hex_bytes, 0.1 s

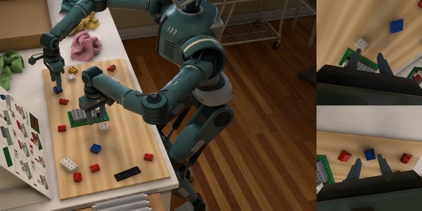R -417 1167 1489, 0 100 0, -57 0 82, 46. L -214 1151 1240, 0 100 0, -76 0 -64, 47. Base. Camera 2035, 2 66 75, 100 -3 0

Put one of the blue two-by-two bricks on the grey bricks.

8008008008008008009608DD8FA8438047FB68E93B800800800
